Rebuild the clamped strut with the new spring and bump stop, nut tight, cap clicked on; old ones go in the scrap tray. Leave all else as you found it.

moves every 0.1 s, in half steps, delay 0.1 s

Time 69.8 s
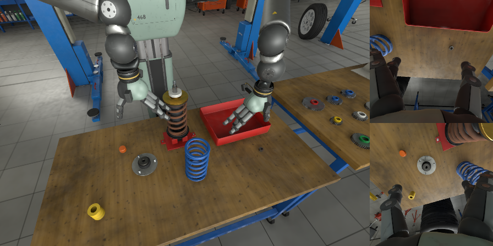C546 R463595360500600500600500503126t500425645i523598634m500574647r477598634e395498378 L564621365500600500595500530126t500575645i523400632m500427647r477404635e578519432

R552398557502480501500i500503498r500503498e543418534
R558406563500480500500e545430533
R566418570500482500500i500504496r500504496e554440534
R569428574500484500500i500504497r500504497e560440541
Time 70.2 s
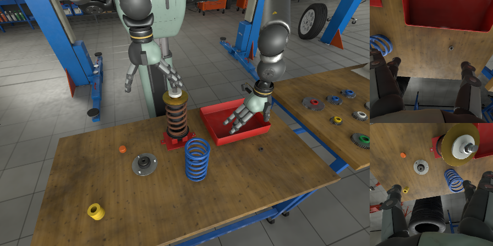C546 R476575373500600499598500518126t500424645i523600632m500574647r477600632e405482386 L564621365500600500595500530126t500575645i523400632m500427647r477404635e578519432

R565450572502486501500e560456534
R559474566502488501500e555480520
R544516548501490498500e547508500
R529554532501490498500e538528484 L497498501
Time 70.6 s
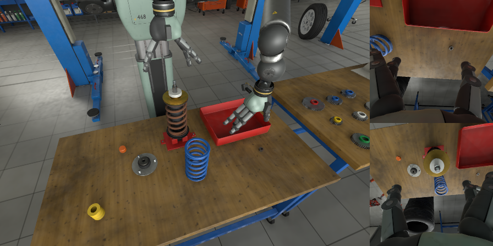C546 R489569386500600500596500527126t500424645i523602629m500574647r477602629e416476391 L564621366500600500595500530126t500575645i523400631m500427647r477404635e578519432

R510582514e530544475
R501588504e521558465
R497568501e513552469
R497542501
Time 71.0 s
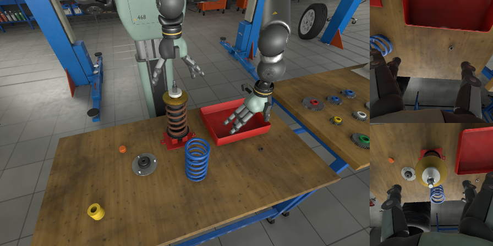C546 R490587388500600500596500529126t500424645i523602629m500574647r477602629e421486385 L564621365500600500595500530126t500575645i523400631m500427647r477404635e578519432

R497518503498498499500
R497504503
hold
hold
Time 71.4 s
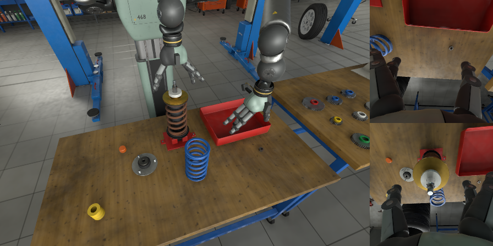C546 R490589388500600500595500530126t500424645i523602629m500574647r477602629e422488384 L564621366500600500595500530126t500575645i523400631m500427647r477404635e578519432

hold
hold
hold
R495498502
hold
